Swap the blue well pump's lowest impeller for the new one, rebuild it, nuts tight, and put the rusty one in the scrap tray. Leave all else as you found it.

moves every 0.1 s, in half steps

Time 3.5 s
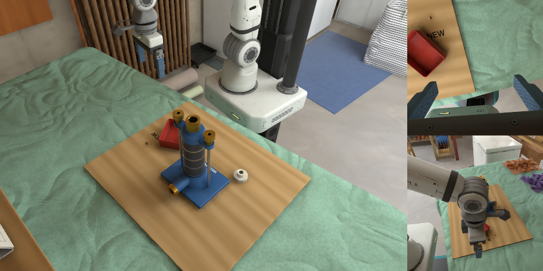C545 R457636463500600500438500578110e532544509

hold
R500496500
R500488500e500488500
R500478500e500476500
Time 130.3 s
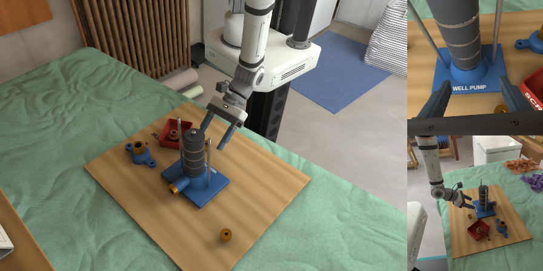C545 R503662405451568445425500566069e531528436

R443500544525490478500
R438502537527486478500
R433502529528484480500
R430502522528484480500
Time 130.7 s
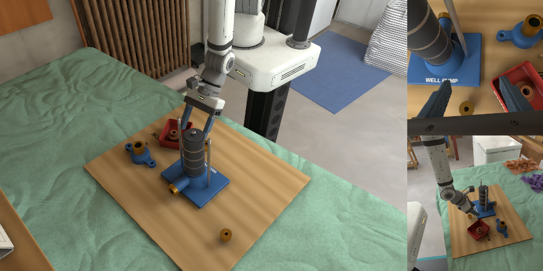C545 R490662413468584456419500559069e512520449

R427500512530488480500
R424500506530492480500
R423500500530502482500
R425500494530510482500
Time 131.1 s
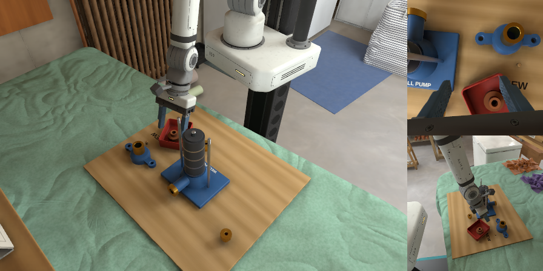C545 R473662415483595474416500555069e500518456

R427500486530512480500
R427500484529512478500
R429502481524512483500
R437506480518512485500
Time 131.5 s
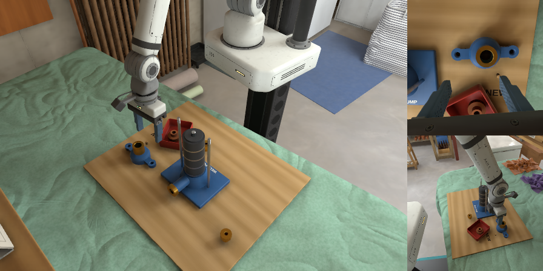C545 R457662411497600495422500562069e491525454

R453514484511508492500
R468518490
R487512496
R498504498
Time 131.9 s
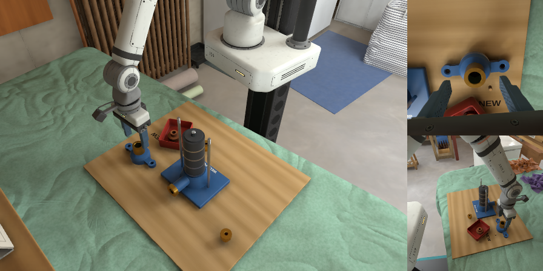C545 R449665408500600500424500565069e486532451

hold
hold
R500522500500500500481
R500544500
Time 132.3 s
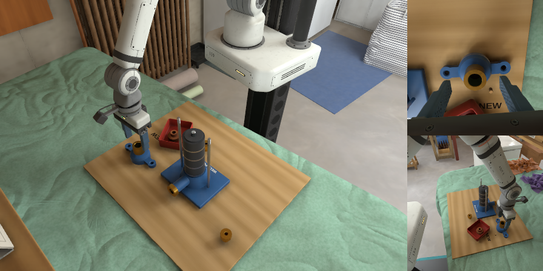C545 R450669408500600500424500565069e485533451

R500550500500498500500
R500540500
R500522500
hold
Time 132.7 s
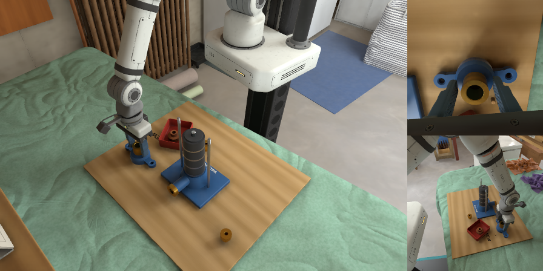C545 R449676408500600500423500564050e483539448

hold
R502500502
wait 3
R500500500500500500460
R500500500500500500460
R500500500500500500460
hold
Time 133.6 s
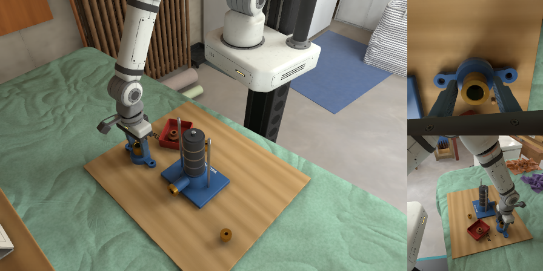C545 R450676408500600500423500564050e483539447

R500498500
hold
hold
R500500500500500500460
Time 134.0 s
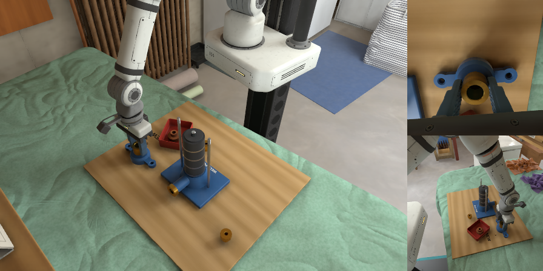C545 R450676408500600500423500564036e483539447

hold
hold
R500488500
R500468500
R500440500
